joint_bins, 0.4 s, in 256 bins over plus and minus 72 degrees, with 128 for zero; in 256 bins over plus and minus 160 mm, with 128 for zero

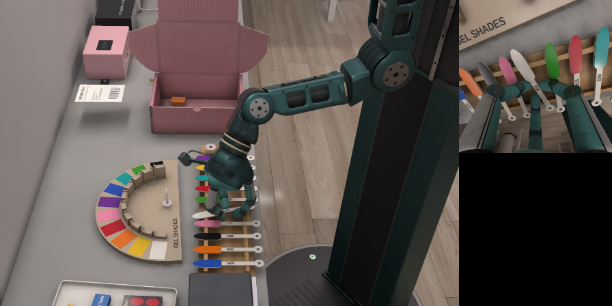R joints 23 -12 94 28 -51 135, 354 -70 26, 0 1 -100, -98 -19 0, 19, tips 0 -18 152, 15 9 153, -15 9 153. Torso joints 812. Base. Camera 869 624 897, -46 -62 -64, -82 58 3

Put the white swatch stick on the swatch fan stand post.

128 128 128 128 128 128 18 128 132 128 129 129 128 128 129 128 128 128 128 128
